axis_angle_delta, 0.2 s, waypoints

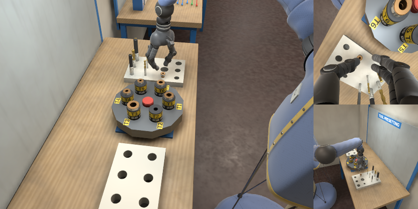R 680 -299 125, 4 3 -100, 70 71 5, 31, tips 0 -27 176, 15 26 178, -15 27 178. Base. Camera 360 629 805, 25 -67 -70, -94 -34 0

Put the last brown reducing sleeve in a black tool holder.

position: -0.5 -2.3 -2.7; rotation: -0.20 0.98 -0.05 0.5; gripper: 3.2; thumb: 0.0 0.0 0.0; index: 0.0 0.0 0.0; middle: 0.0 0.0 0.0
base: 0.0 0.0 0.0
